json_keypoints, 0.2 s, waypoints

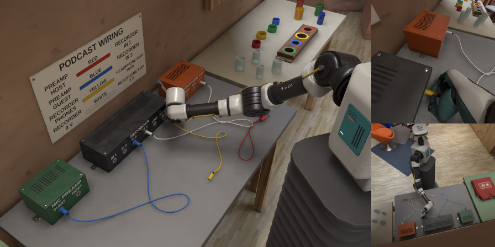R 383 -674 32, 46 -17 -87, -77 -56 -30, 0, tips 16 36 106, 18 56 108, 7 45 63, -10 43 56, -22 42 51. Base. Camera 655 504 1106, -22 -71 -67, -96 29 0
{"arm": {"points": [327.8, -653.4, 136.1, 390.8, -668.3, 34.5, 375.3, -679.5, 28.5], "thumb": [15.6, 35.8, 105.8], "index": [18.5, 56.1, 108.4], "middle": [6.8, 44.9, 62.7], "ring": [-10.1, 43.2, 56.2], "little": [-21.7, 41.6, 51.4]}, "base": [0.0, 0.0, 0.000]}

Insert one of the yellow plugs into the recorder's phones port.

{"arm": {"points": [327.5, -655.9, 135.6, 390.8, -670.8, 34.3, 375.2, -682.2, 28.2], "thumb": [15.6, 33.8, 105.8], "index": [18.5, 58.1, 108.4], "middle": [6.8, 44.9, 62.6], "ring": [-10.2, 43.4, 56.1], "little": [-21.7, 41.6, 51.0]}, "base": [0.1, -0.2, 0.000]}
